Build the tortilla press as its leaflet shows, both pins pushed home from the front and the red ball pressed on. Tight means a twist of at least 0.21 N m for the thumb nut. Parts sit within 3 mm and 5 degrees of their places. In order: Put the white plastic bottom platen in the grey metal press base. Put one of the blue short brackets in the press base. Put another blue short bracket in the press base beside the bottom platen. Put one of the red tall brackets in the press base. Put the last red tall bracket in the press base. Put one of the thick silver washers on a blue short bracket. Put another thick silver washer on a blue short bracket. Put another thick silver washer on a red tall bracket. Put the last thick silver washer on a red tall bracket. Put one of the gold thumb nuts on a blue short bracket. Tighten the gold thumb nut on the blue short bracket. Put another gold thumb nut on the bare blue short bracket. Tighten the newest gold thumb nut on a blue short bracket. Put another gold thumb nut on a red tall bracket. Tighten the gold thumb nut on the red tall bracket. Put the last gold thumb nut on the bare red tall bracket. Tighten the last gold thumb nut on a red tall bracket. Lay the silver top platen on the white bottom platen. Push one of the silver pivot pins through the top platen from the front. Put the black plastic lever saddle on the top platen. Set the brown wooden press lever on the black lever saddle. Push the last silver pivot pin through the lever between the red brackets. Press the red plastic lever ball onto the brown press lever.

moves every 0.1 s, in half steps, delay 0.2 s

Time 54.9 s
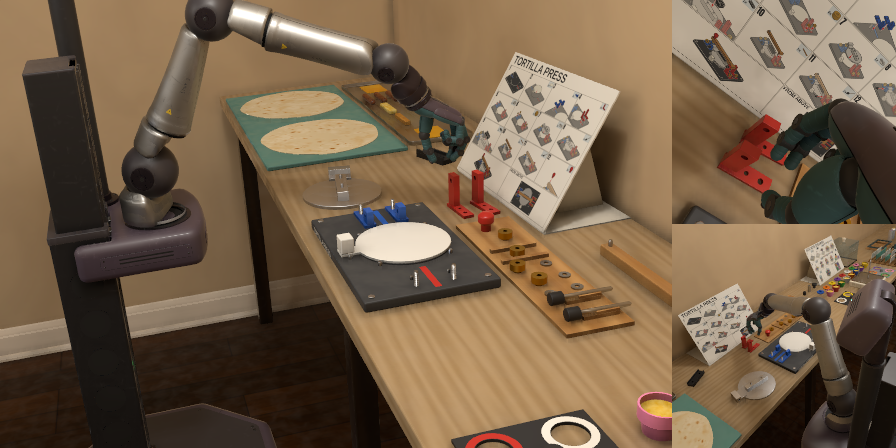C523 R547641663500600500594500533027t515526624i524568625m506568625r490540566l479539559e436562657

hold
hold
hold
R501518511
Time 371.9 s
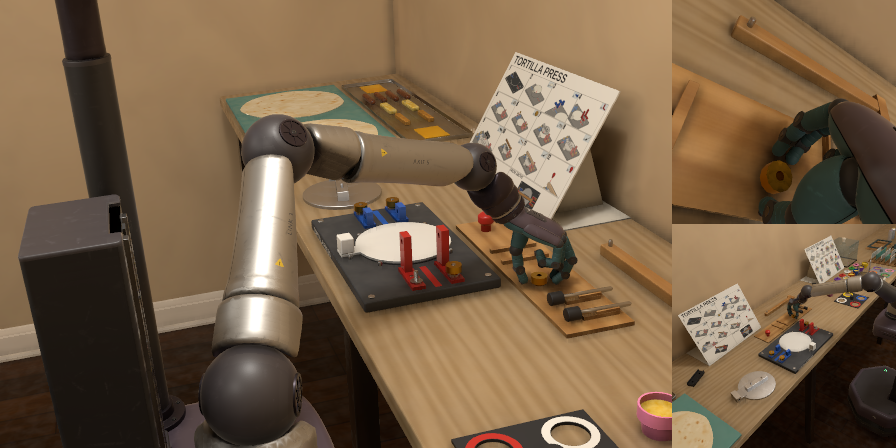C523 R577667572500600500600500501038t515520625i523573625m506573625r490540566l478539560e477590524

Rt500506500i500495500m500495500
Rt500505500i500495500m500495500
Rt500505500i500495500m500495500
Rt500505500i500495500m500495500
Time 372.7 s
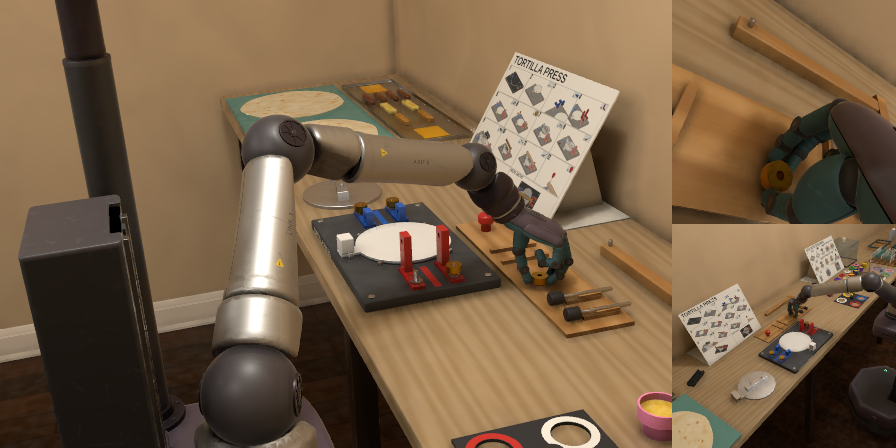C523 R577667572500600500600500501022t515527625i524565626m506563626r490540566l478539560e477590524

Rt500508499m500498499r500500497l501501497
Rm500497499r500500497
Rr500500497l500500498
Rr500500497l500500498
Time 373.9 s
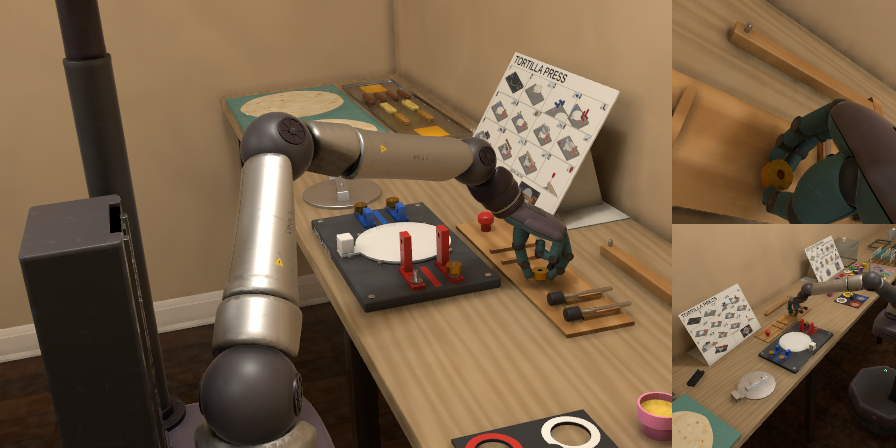C523 R577663572500600500600500502020t515529625i524565626m506564625r490541557l478542552e476589523

R412438495500450500500
R384460495500438500500r499501499
R372478494500432500500i500494498
R370492494500430500500
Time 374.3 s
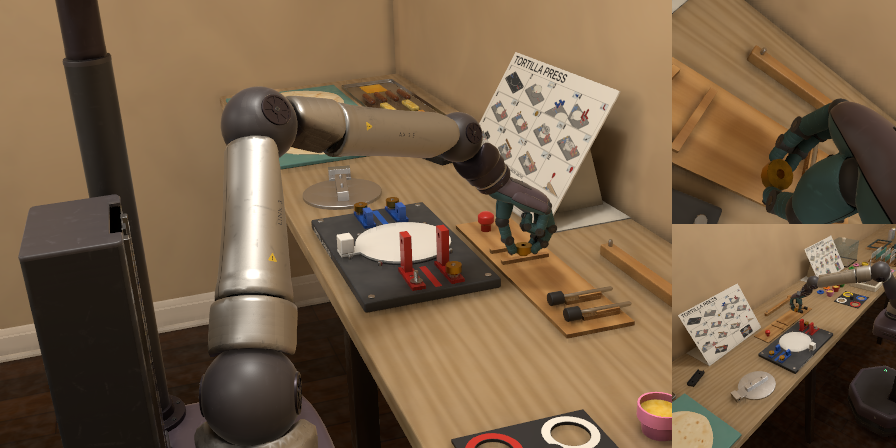C523 R567651572501600500597499523020t515530624i524565626m507564625r490542556l478542551e472577514

R368496495501430502500
R370496494501432502500
R372496494500436500500
R389502494500446500500
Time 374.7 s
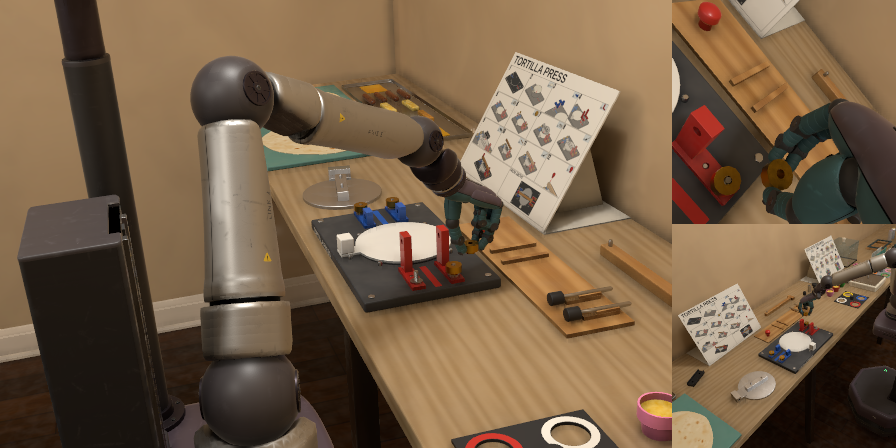C523 R545650571501600500579499561020t515529624i524565625m507564625r489543556l478542551e468563496

R409510494500458500500
R444524495
R473530497499490503500
R492526498
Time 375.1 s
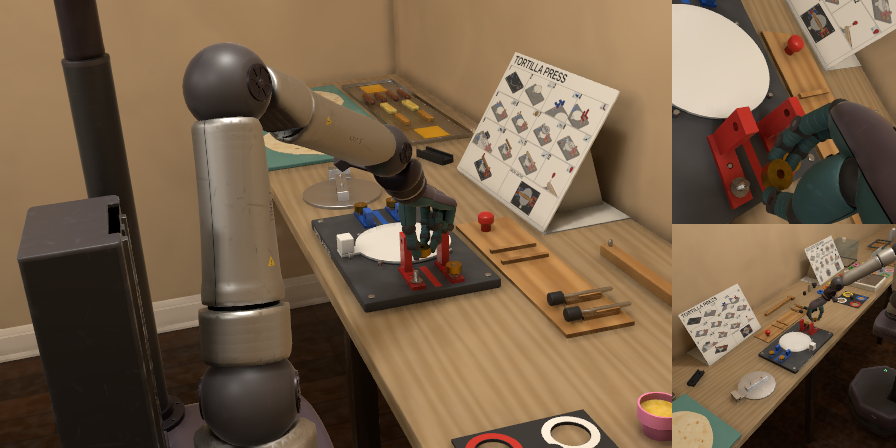C523 R526651571501600500557499582020t515529624i524565625m507564625r489543556l478542551e469557482

hold
hold
hold
hold
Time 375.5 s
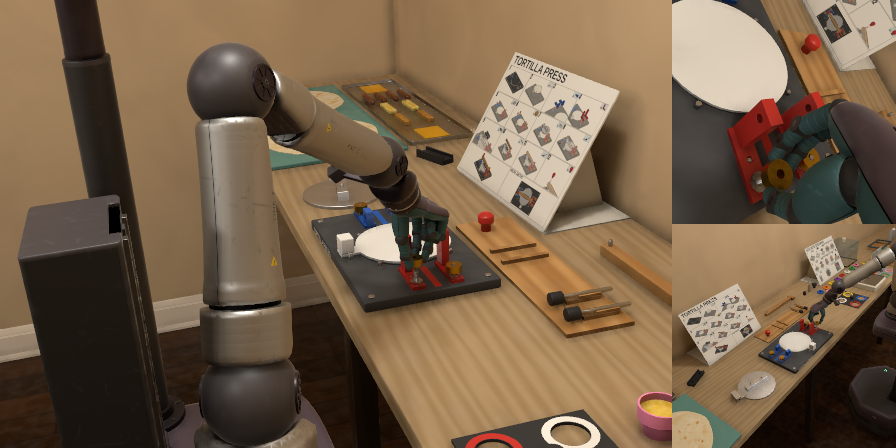C523 R524655571500600500555500583020t515529624i524565625m507564625r489543556l478542551e470557483

R502502499
R503508501
R503512501
R500512500
R499512498
R498512497
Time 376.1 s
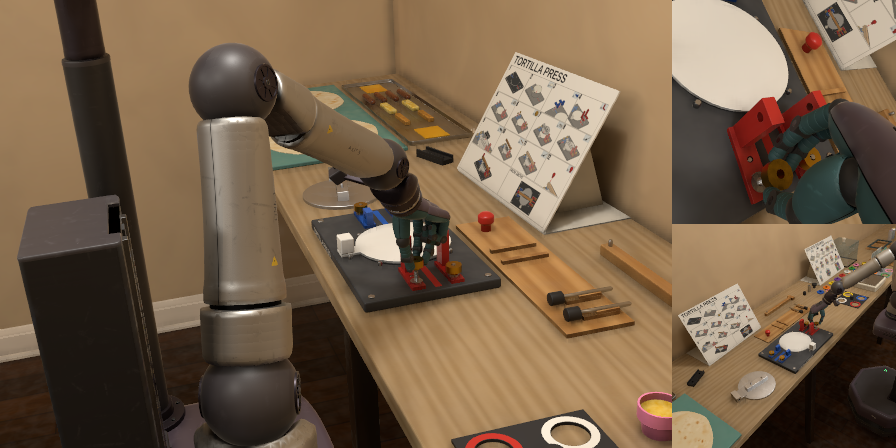C523 R525656571500600500555500583020t515529624i524565625m507564625r489543556l478542551e471558484

R499512498
R499512498
R499512498
R500512496
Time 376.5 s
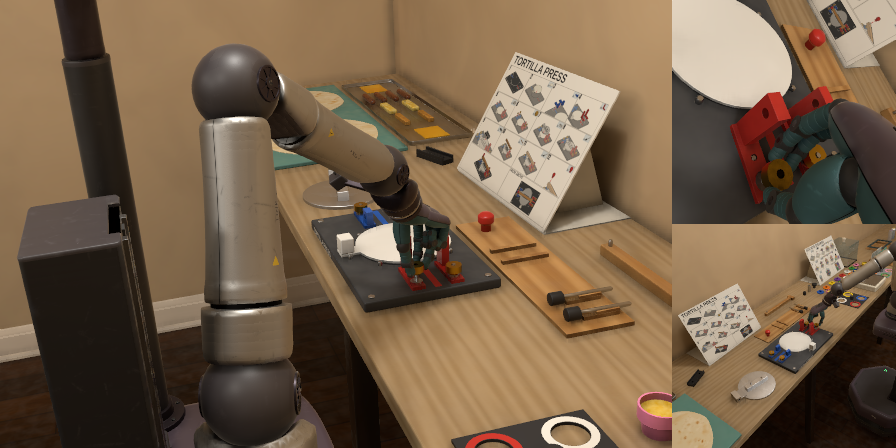C523 R525658571500600500555500583020t515529624i524565625m507564625r489543556l478542551e471558485

R500512496
R499512498
R499498498
hold
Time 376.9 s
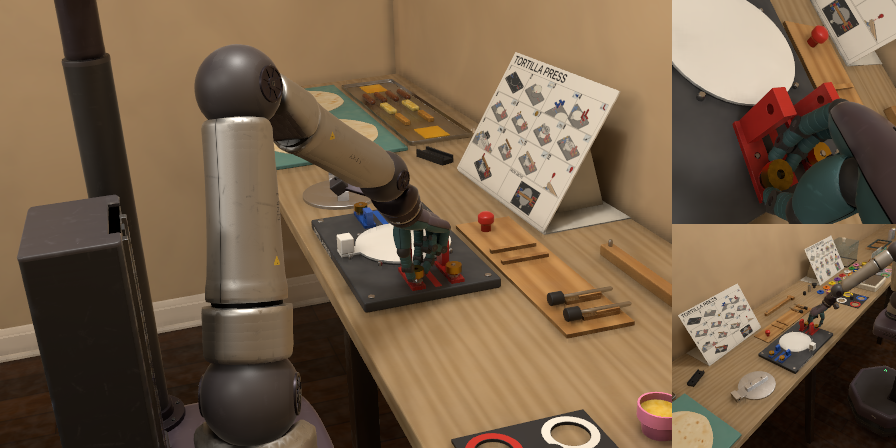C523 R525660571500600500555500583020t515529624i524564625m507564625r489543556l478542551e472558486

hold
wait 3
R499496498502502499500t502512497i498494498m499495498
R499496498502508499500t503520494i498490497m499491497r500500501
R498498497500532500500t503524492i498487496m499489496e453510522
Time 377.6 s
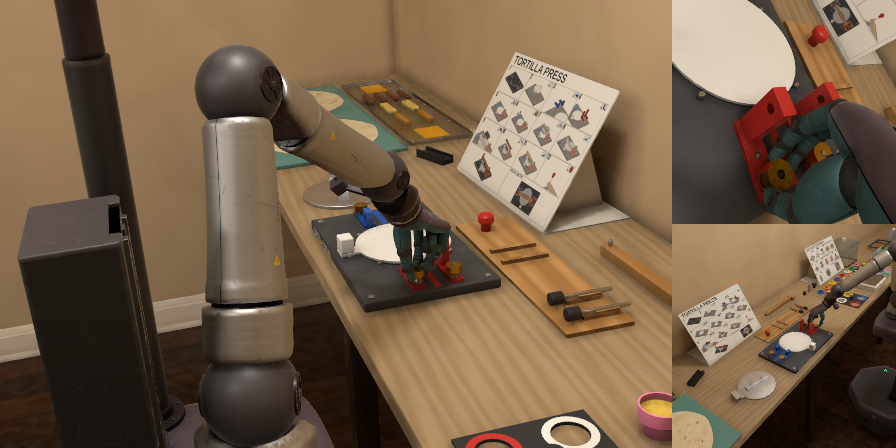C523 R525660571500600500555500583020t515529624i524564625m507564625r489543556l478542551e471558486

R499500498500556500500t504524491
R499498498499574498500t503523492m500491496r500500499
R499498498499592498500t503521493i498488497m500491497
R499498498499608498500m500492497
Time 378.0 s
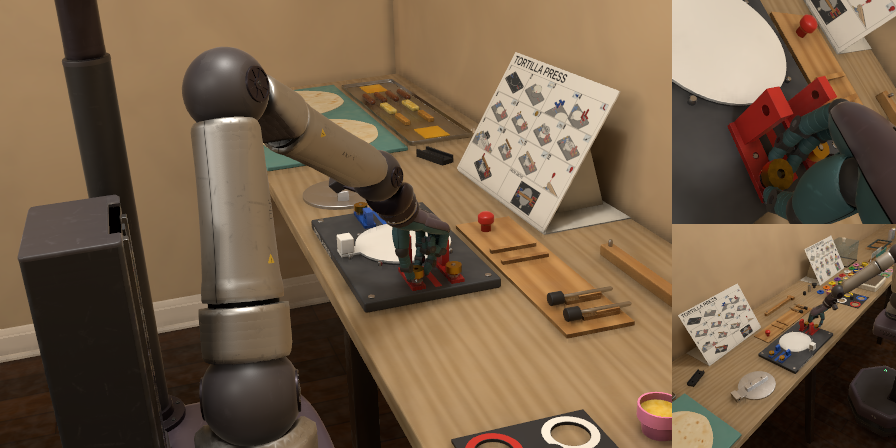C523 R525660571499600500567500574018t515530624i525564625m506563624r490543557l478542551e465560489

R499498498501620497500t503519494i498490497
R501498497501624497500t503517495i498491497m500494497r500501500
R501498497502626499500t503515496i498492498m500495498
R501498497500622500500t502512497i498494498m500496498
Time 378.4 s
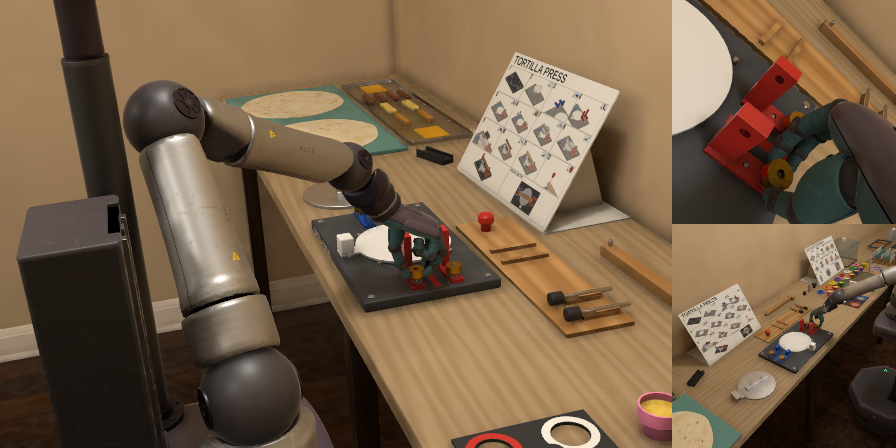C523 R525660571500600500597500524018t514530624i525564625m506563625r490543556l478542551e443573503

R502496499500592500500t501505499i499498499m500498499r500499500
R502494499t500499500i500501500m500501500
R502494499499486503500t500498500i501503500m500503500
R502496499499432503500t501496500i501505500m500504500
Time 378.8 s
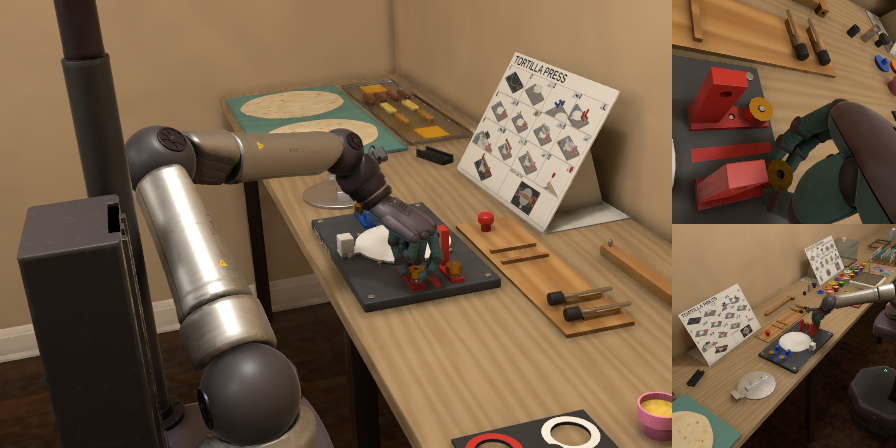C523 R525660571501600501590499456020t514529624i524564625m506564625r490543556l478542551e438590517

R501498497499394503500t501496500i500505500m500505500r500500503l500500502
R498500497500378500500i499503500r500499504l501498505
R498500497500374500500t501499500r500497505l500499503
R498502497500376500500r500499505l501498505
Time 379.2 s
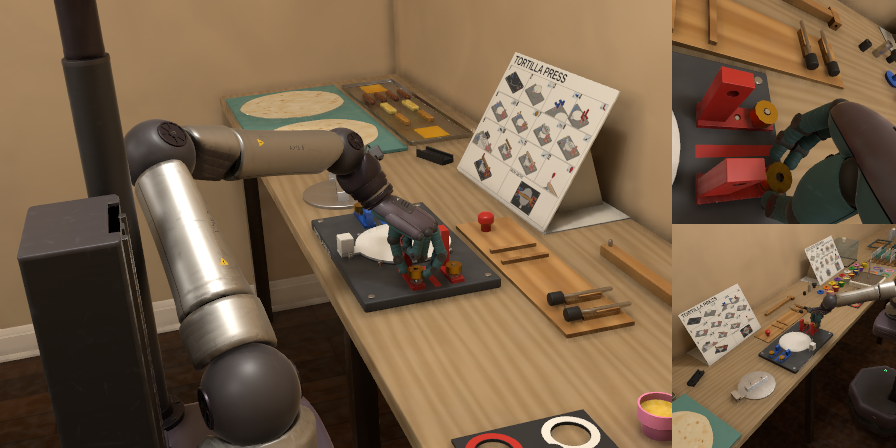C523 R525659572500600500598500479029t514525625i525569625m506568625r490542557l478542552e438584512

R501500497500386500500r500499505
R499500498502400499500r500501503
R499496498502412499500t500506500i500495500m500496500r500500503l500500502e621448433
R499496498502434499500
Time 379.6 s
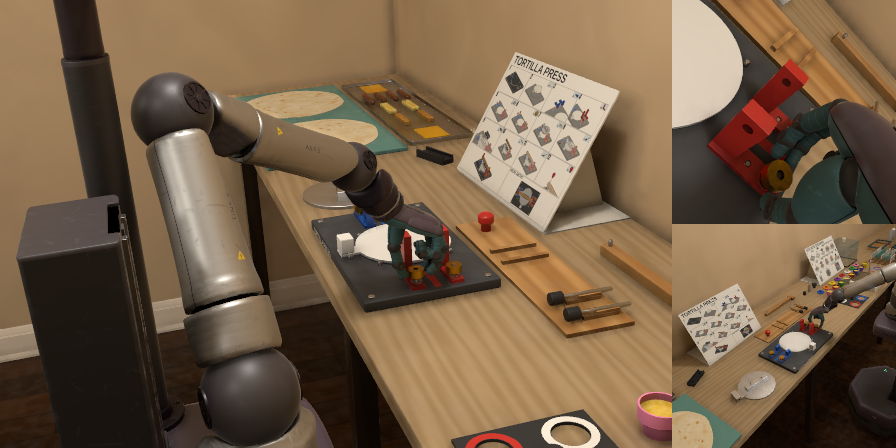C523 R525660571499600499587501549031t515524625i524570625m506570625r490540564l479539557e452566496

R499494498502454499500t500506500i500495500m500496500r500500501
R499496498502480499500t500501500i500496500m500496500
R499496498503500501500t500508498i499497499m500498499r500500499
R499498498501528502500t501520493i499492497m500493497r500500497l501500498
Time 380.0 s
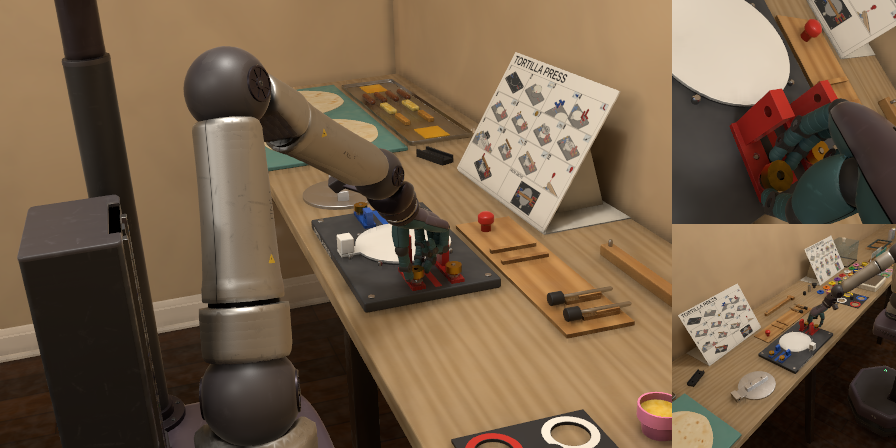C523 R525660571500600499557500583023t515528625i524565626m506566625r490540566l478539559e470558486

R499500498501552502500t502528490i498488496m499490496e425522538
R500498500500572500500t502525491i498489496r500500497l501501497
R502498499499590498500i498488496m499489495r500500497
R503496498501608497500m500489496r500500497l501500498
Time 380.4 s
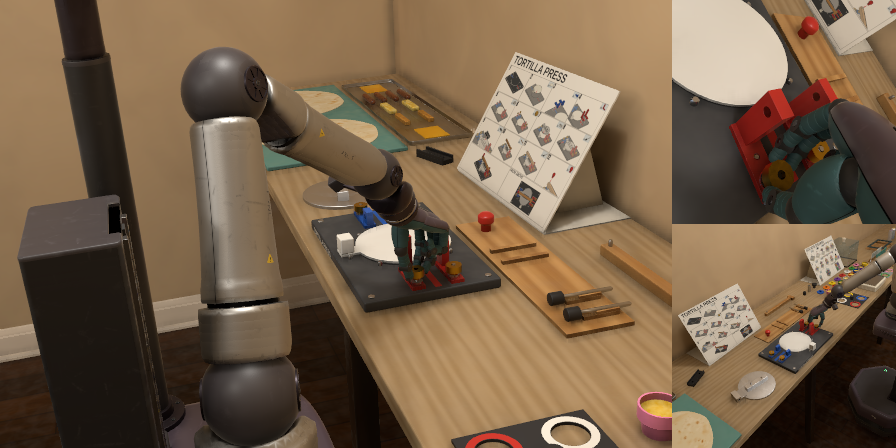C523 R524660571499600500566501575019t515530624i524564625m506565625r490540564l479539558e465560489

R502496496501620497500i499489497r500500497l500500498
R501496497501624497500t503523492m500490497r500500497l500500498
R501496497502626499500t502522492i498490497l500500498
R501496497500622500500t502518494i498492498m500492497r500500498
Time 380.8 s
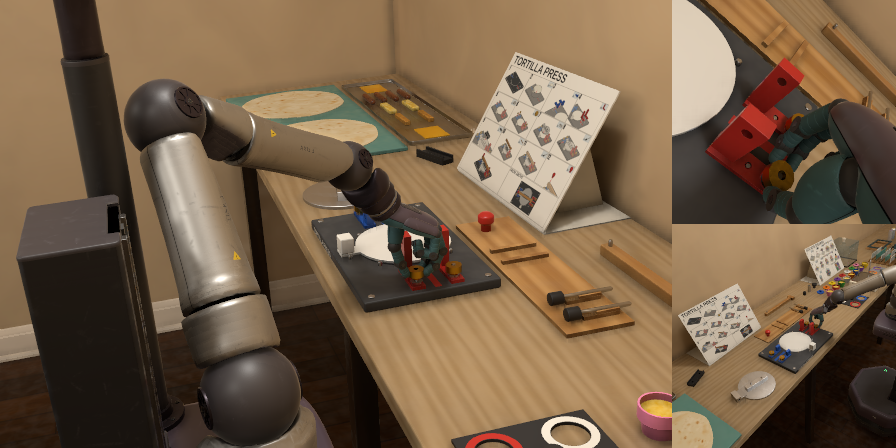C523 R524660572500600500597500526019t515530624i524563625m506564625r490540561l479540555e443572502

R501496497500594500500t501508498i499497499m500497499r500501500
R500498496498556501500t500499500i501500500m500501500r500500501l500500501
R501496495498492501500t500497500i501503500m500503500
R501498495500436500500t500496500i500505500m500504500
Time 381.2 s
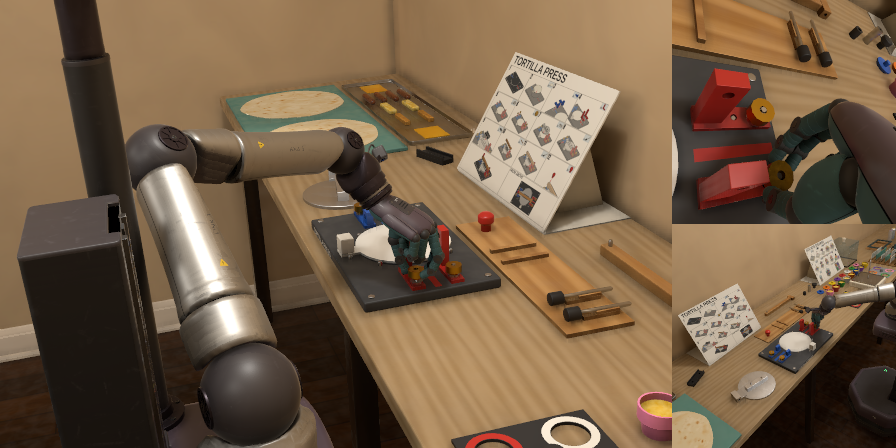C523 R525660572501600501590500457019t515530624i524564625m506565625r490540558l479540553e438590517

R500498496500394500500
R498500497500378500500m500501500
R499500498500374500500t500499500r500500501
R497502499500374500500r500500502l500500502
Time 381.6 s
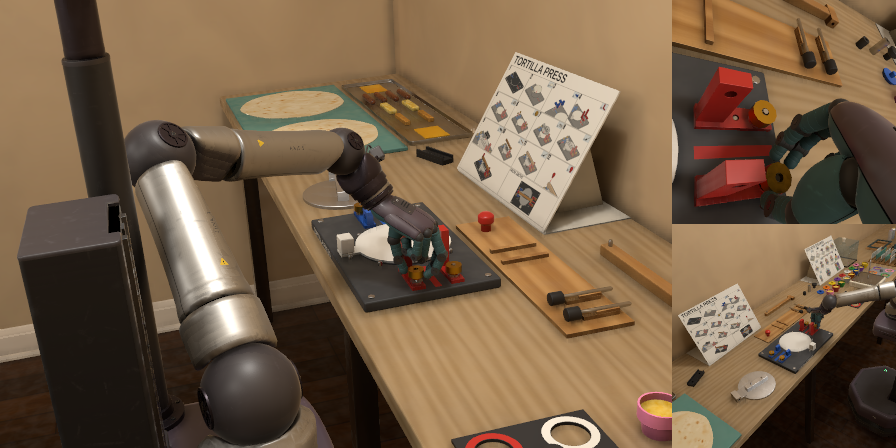C523 R525660571500600500597500477028t515525625i524568625m506569625r490540560l478540554e438584513

R499500498500384500500m500501500
R497498499502398499500i500501500r500500502
R497496499502410499500t500504500i500496500m500496500r500500505l501499504e624446431
R497494499503430498500t500506500i500495500m500495500
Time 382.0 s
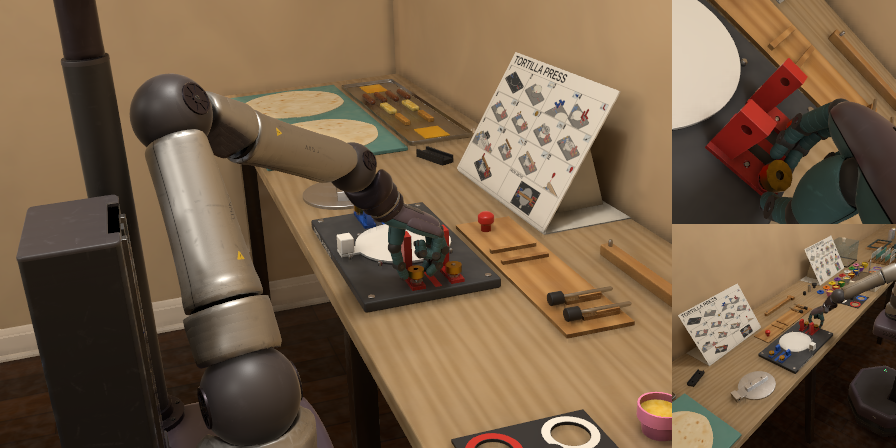C523 R525660571499600499588501548030t515524625i524569625m506569625r490540561l478540556e451566497

R499494498503452498500i499495500m500495500
R497494499t500504499m500498499
R497496499503496501500t501517494i498492497m500493496r500501498l500501498
R497498499501524502500t502529488i498486495m499487494r500500497l500500497
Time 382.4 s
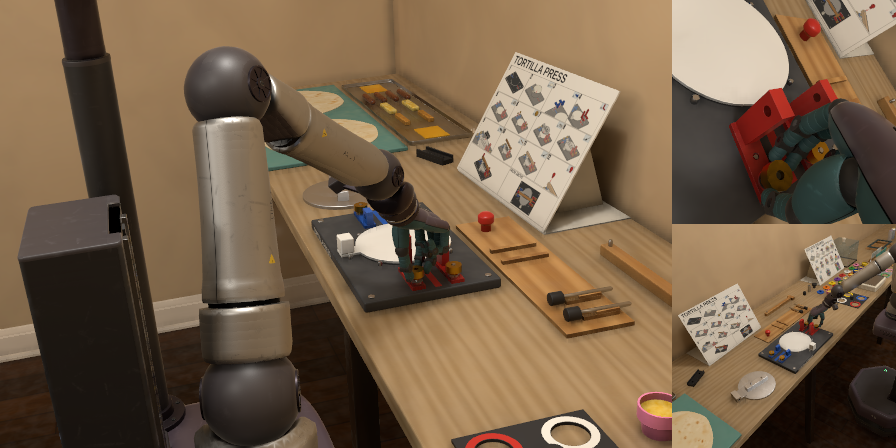C523 R525660571501600500559500581023t515528625i524565626m506566626r490540566l479539559e469559487

R499498498501552502500
R499496498500572500500t503529489i498486496m499486495r500500497l501500497
R502496499499590498500r500500497e372560571
R502496499499606498500t503526490i498487496m500487495l501501498
